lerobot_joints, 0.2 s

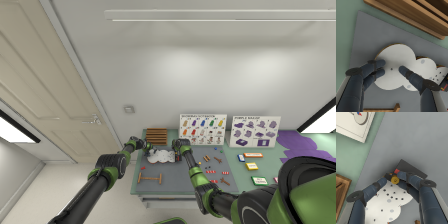R joints 0 12 70 19 -45 150, 594 -195 909, 0 0 -100, -93 -36 0, 22, tips 0 -20 146, 12 19 147, -12 20 146. L joints -10 45 10 62 -62 66, 628 13 909, 1 -21 -98, 2 -98 21, 28, tips 0 23 145, 12 -22 146, -12 -22 146. Torso joints 838. Base. Camera 116 -18 1849, 72 -16 -68, -21 -98 0
{"right_j1.pos": -0.2, "right_j2.pos": 11.6, "right_j3.pos": 70.2, "right_j4.pos": 18.9, "right_j5.pos": -45.2, "right_j6.pos": 149.9, "right_grip.pos": 18, "right_thumb_x.pos": 0.0, "right_thumb_y.pos": -19.7, "right_thumb_z.pos": 145.7, "right_index_x.pos": 11.5, "right_index_y.pos": 19.4, "right_index_z.pos": 146.8, "right_middle_x.pos": -11.5, "right_middle_y.pos": 19.8, "right_middle_z.pos": 146.5, "left_j1.pos": -9.6, "left_j2.pos": 44.8, "left_j3.pos": 10.2, "left_j4.pos": 61.6, "left_j5.pos": -61.6, "left_j6.pos": 65.9, "left_grip.pos": 22, "left_thumb_x.pos": 0.0, "left_thumb_y.pos": 23.1, "left_thumb_z.pos": 145.1, "left_index_x.pos": 11.5, "left_index_y.pos": -22.1, "left_index_z.pos": 146.4, "left_middle_x.pos": -11.5, "left_middle_y.pos": -22.0, "left_middle_z.pos": 146.5, "t1.pos": 837.6, "forward.pos": 0.0, "left.pos": 0.0, "turn_left.pos": 0.0}

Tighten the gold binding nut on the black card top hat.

{"right_j1.pos": -0.1, "right_j2.pos": 11.8, "right_j3.pos": 69.9, "right_j4.pos": 19.0, "right_j5.pos": -45.1, "right_j6.pos": 149.8, "right_grip.pos": 17, "right_thumb_x.pos": 0.0, "right_thumb_y.pos": -19.9, "right_thumb_z.pos": 145.8, "right_index_x.pos": 11.5, "right_index_y.pos": 19.2, "right_index_z.pos": 146.8, "right_middle_x.pos": -11.5, "right_middle_y.pos": 17.9, "right_middle_z.pos": 146.5, "left_j1.pos": -9.5, "left_j2.pos": 43.7, "left_j3.pos": 12.1, "left_j4.pos": 61.4, "left_j5.pos": -62.0, "left_j6.pos": 66.6, "left_grip.pos": 25, "left_thumb_x.pos": 0.0, "left_thumb_y.pos": 23.3, "left_thumb_z.pos": 145.0, "left_index_x.pos": 11.5, "left_index_y.pos": -23.2, "left_index_z.pos": 147.6, "left_middle_x.pos": -11.5, "left_middle_y.pos": -26.7, "left_middle_z.pos": 148.3, "t1.pos": 837.3, "forward.pos": 0.0, "left.pos": -0.1, "turn_left.pos": 0.0}
